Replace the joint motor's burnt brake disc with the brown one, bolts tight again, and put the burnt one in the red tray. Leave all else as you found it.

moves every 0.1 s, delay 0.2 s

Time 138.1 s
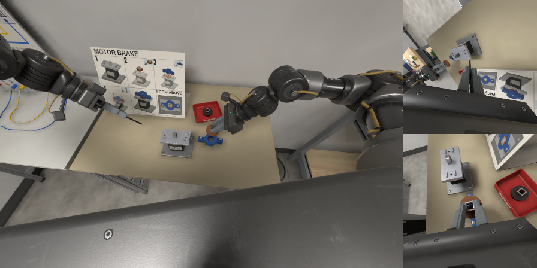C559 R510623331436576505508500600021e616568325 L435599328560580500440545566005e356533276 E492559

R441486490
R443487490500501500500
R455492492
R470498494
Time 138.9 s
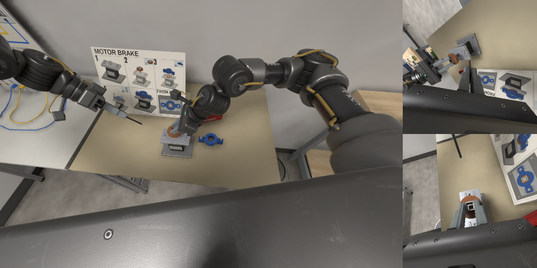C559 R474616324436577506510500600020e577565340 L435599328560580500440545566005e356533276 E492559

hold
R500500499
hold
R501500500500501500500
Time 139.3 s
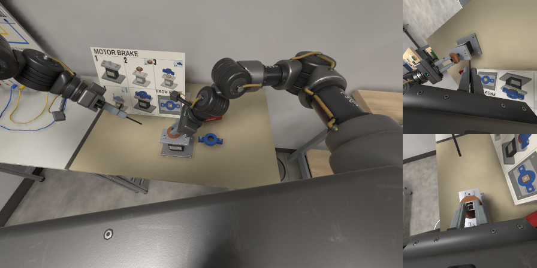C559 R473617324436576506510500600020e576566340 L435599328560580500440545566005e356533276 E492559

hold
hold
hold
R499504499
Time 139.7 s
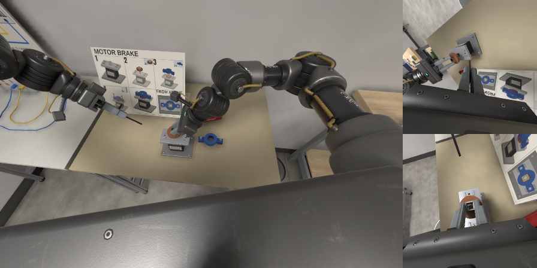C559 R474617324436576507511500599020e576566340 L435599328560580500440545566005e356533276 E492559

R499509499500501500500
R500512499
R500511499
R500510500
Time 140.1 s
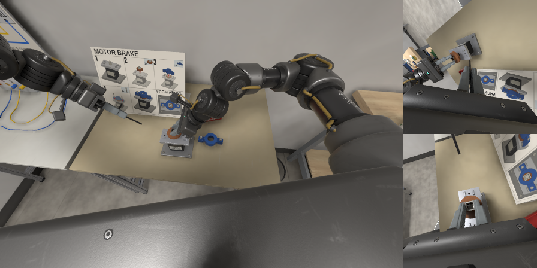C559 R473619324436577507511500599021e576567340 L435599328560580500440545566005e356533276 E492559

R500508500e501503499
R500507500
R500506500
hold
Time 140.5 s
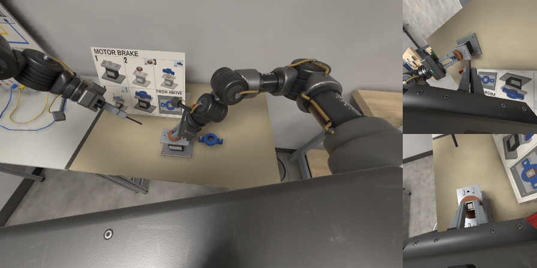C559 R473623324436576507512500599020e576570339 L435599328560580500440545566005e356533276 E492559

hold
hold
R500501500500500500513
hold
hold
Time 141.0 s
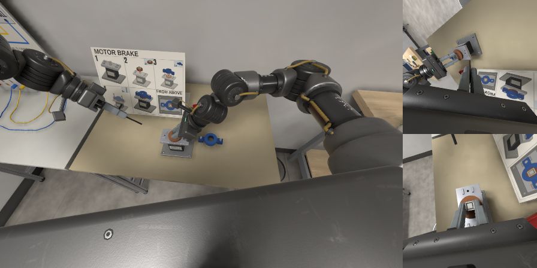C559 R473624324436576508512500599020e577571339 L435599328560580500440545566005e356533276 E492559

hold
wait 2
R502495499
R504487499
R511483500500501500540
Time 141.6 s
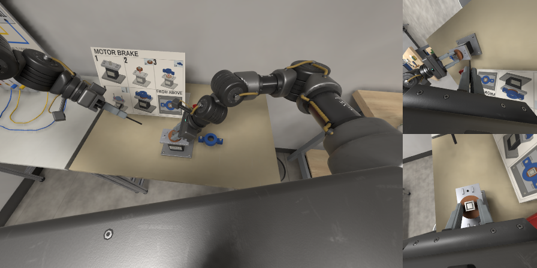C559 R473624324436576507512500599033e577571338 L435599328560580500440545566005e356533276 E492559

R520486501500503500540
R532497503500506500540
R542511504500508500540
R548521505500509500530
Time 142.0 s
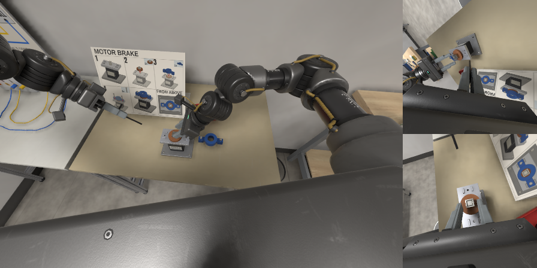C559 R477619324436576509513500599035e580567339 L435599328560580500440545566005e356533276 E492559

R550525506500510500500
R550525506500510500500
R550525505500510499500
R545522505500509500500
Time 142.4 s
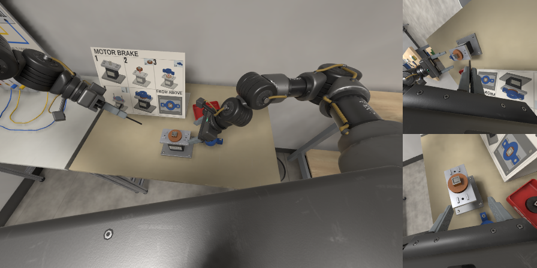C559 R494625326437576516525500597080e597572333 L435599327560580500440545566005e356533276 E492559

R538519504500508500500
R527513503500506500500
R513507501e513500491
R503502501
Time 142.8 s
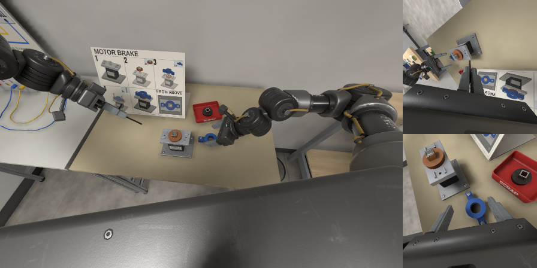C559 R512634328440576524537500593080e616579321 L435599328560580500440545566005e356533276 E492559

hold
hold
hold
hold
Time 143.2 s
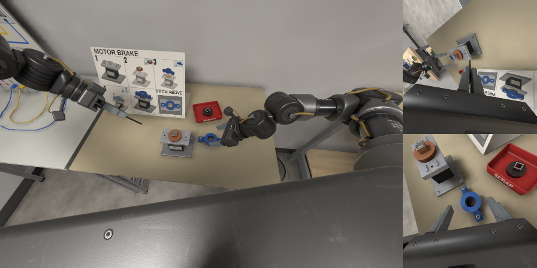C559 R515635329441576525539500592080e620578319 L435599327560580500440545566005e356533276 E492559

R497509501500500500494
R492517503
R490523504
R491521504
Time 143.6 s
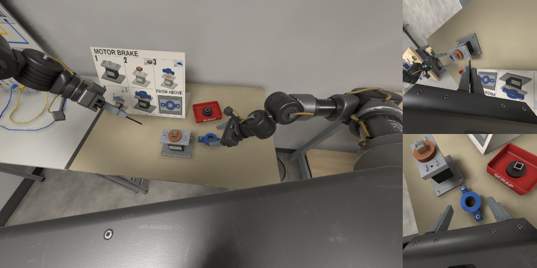C559 R515636329441576525539500592080e619579319 L435599328560580500440545566005e356533276 E492559

R493519503
R495514502
R497508501
hold
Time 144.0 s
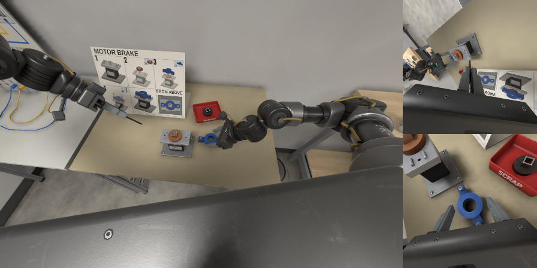C559 R512645330441577525539500592074e616586317 L435599327560580500440545566005e356533276 E492559

hold
R500499500500500500460
R500499500500500500460
R500499500500500500460
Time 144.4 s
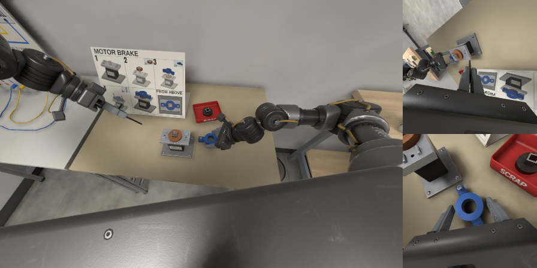C559 R511647331441577525539500592074e616588317 L435599328560580500440545566005e356533276 E492559

R500500499500500500460
R500500500500500500460
R500500500500500500490
R500500500500500500490
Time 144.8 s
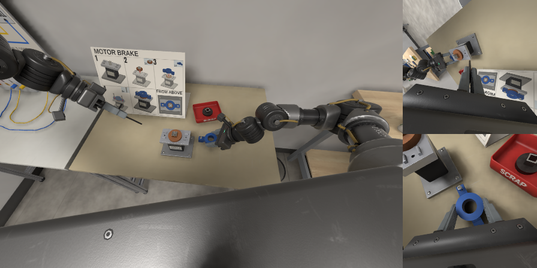C559 R511647331441577525539500592056e616588317 L435599328560580500440545566005e356533276 E492559

R500500500500500500490
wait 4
R500493500
R500485499
R497472498
R495462495
R492451492
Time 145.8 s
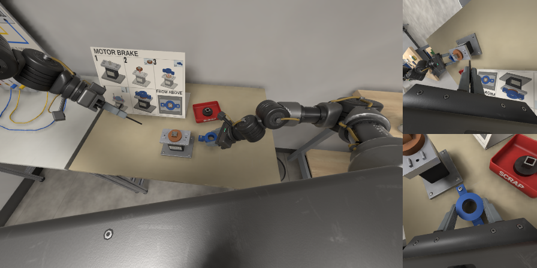C559 R511644330441577525539500592056e615586318 L435599327560580500440545566005e356533276 E492559

R489447490
R484449490e469451532
R480455490e462450530
R474463492e456456527
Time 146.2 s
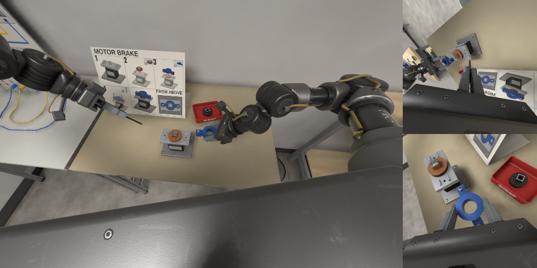C559 R508626327441576525539500592056e610574327 L435599327560580500440545566005e356533276 E492559

R468471494e451463523
R460481496e446474520
R454489498e442484514
R448496499e441492512
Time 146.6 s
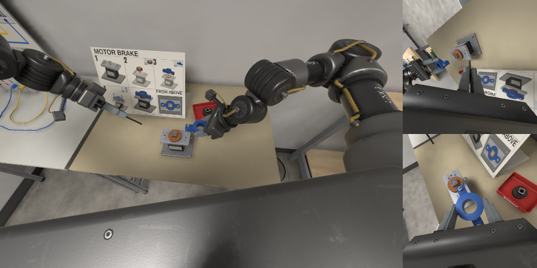C559 R497613325441577525539500592056e594557337 L435599328560580500440545566005e356533276 E492559

R448499500e444497507
R460504499e459504504
R475506500e476509500
R490508500e492511500
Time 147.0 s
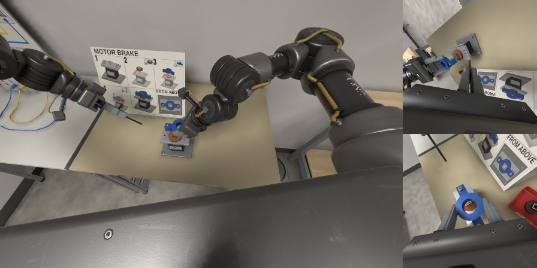C559 R478612324441577525539500592056e571553342 L435599327560580500440545566005e356533276 E492559

R498507500e499508500
hold
R501501499
hold
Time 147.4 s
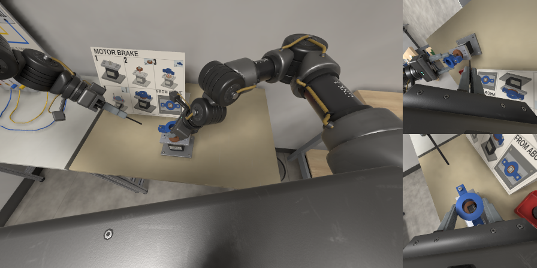C559 R473615325441577525539500592056e565556342 L435599327560580500440545566005e356533276 E492559

hold
hold
hold
R500502500
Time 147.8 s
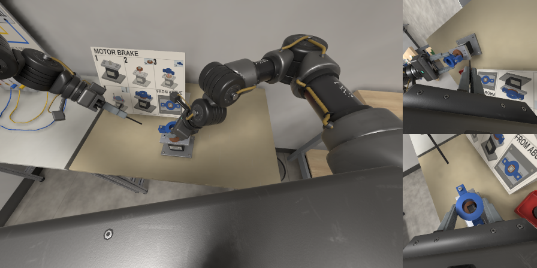C559 R473615324441577525539500592056e565557342 L435599328560580500440545566005e356533276 E492559

R500505500
R500510500
R501511500
R501511500
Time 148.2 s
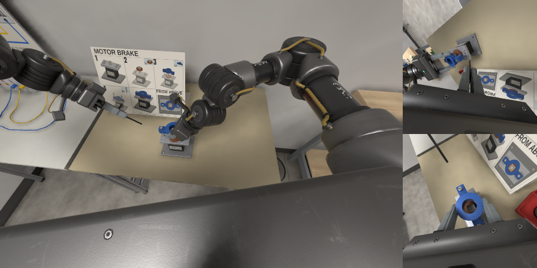C559 R473617324441577525539500592056e565558342 L435599327560580500440545566005e356533276 E492559

R501509500
R500507500
R500507499
R500509499
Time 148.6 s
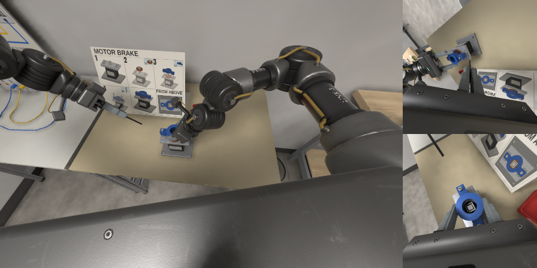C559 R473621325441576525539500592056e566563341 L435599327560580500440545566005e356533276 E492559

R500510499
R500510500
hold
hold
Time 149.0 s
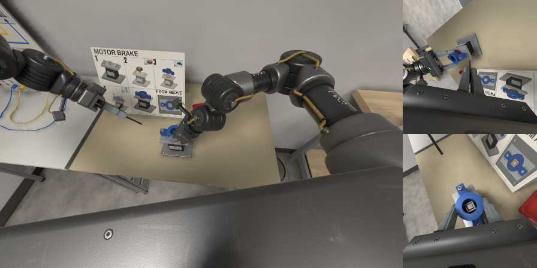C559 R473623325440576525539500592056e568565341 L435599328560580500440545566005e356533276 E492559

hold
hold
R500499499
R500497499
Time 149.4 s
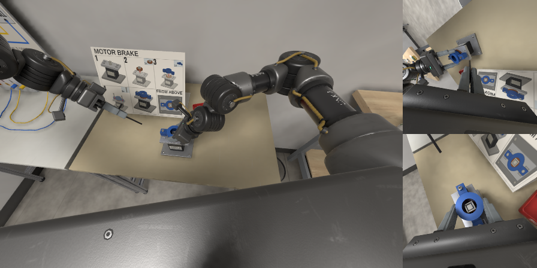C559 R473623325440576526539500592056e567566341 L435599328560580500440545566005e356533276 E492559

R500496499499499499500
R500496500499498498500
R501496500499498497500
R501497500499498497500
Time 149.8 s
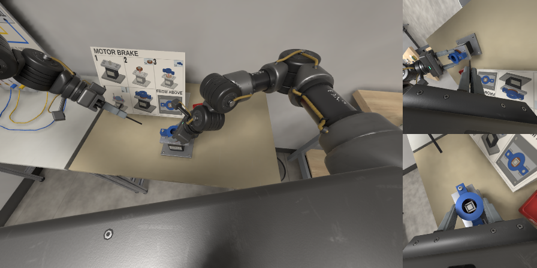C559 R473623324441577524538500592056e567565340 L435599327560580500440545566005e356533276 E492559

R501496500
hold
hold
hold
